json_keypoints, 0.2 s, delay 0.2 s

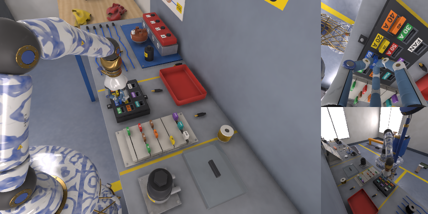R 314 372 61, 3 0 -100, 97 23 3, 3, tips 0 -10 145, 5 8 142, -4 8 142. Camera 384 -188 677, 13 62 -77, 99 -14 5
{"arm": {"points": [310.7, 371.6, 181.2, 302.9, 369.4, 60.9, 325.2, 374.7, 61.5], "thumb": [0.0, -10.1, 144.6], "index": [4.8, 8.0, 141.8], "middle": [-4.2, 8.0, 142.5]}}

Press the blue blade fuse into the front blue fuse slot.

{"arm": {"points": [310.6, 371.3, 166.5, 278.5, 363.1, 45.6, 349.1, 379.7, 47.5], "thumb": [0.0, 29.9, 108.6], "index": [-31.2, -17.9, 94.7], "middle": [32.1, -19.0, 92.0]}}
